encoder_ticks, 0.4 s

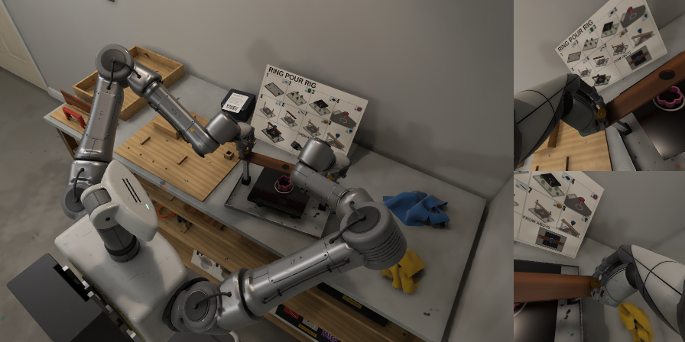R joints 118 63 -116 120 69 -60 101, 666 -195 1040, 0 1 -100, 97 -25 0, 15, tips 16 35 134, 27 70 136, 7 63 134, -10 44 62. L joints 118 55 -106 131 72 -74 118, 584 95 1041, 0 1 -100, -96 -27 0, 16, tips 16 -34 134, 26 -68 135, 6 -66 135, -11 -45 61. Torso joints 647. Base. Camera -76 -501 2002, 49 41 -77, 63 -77 0
3395,2765,725,3408,2836,1363,3201,15,16,35,134,27,70,136,7,63,134,-10,44,62,3396,2675,840,3534,2863,1207,3388,16,16,-34,134,26,-68,135,6,-66,135,-11,-45,61,647,0,0,2048

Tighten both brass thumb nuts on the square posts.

3417,2682,722,3364,2941,1210,3431,0,17,54,128,23,56,132,7,60,133,-11,46,60,3358,2754,842,3551,2780,1378,3126,0,17,-56,126,24,-55,131,7,-56,130,-11,-46,60,647,0,0,2048
